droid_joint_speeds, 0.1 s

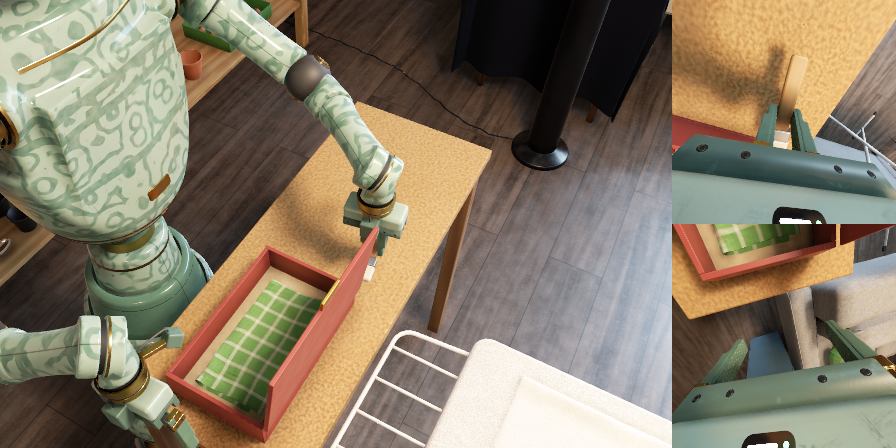R joints 13 30 2 118 155 144 47, 413 -349 124, 21 -1 -98, 98 -1 21, 110. L joints 51 19 -51 75 83 -116 -4, 522 154 58, 2 0 -100, 99 14 2, 20. Torso joints 377. Base. Camera 821 -558 1067, -30 56 -77, 88 48 1

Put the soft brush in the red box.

[-0.01, 0.00, 0.00, 0.01, 0.00, 0.00, 0.00, 0.00, 0.01, 0.20, -0.25, 1.01, 0.66, -0.66, 1.07, 1.00, 0.000, 0.000, 0.000, 0.00]
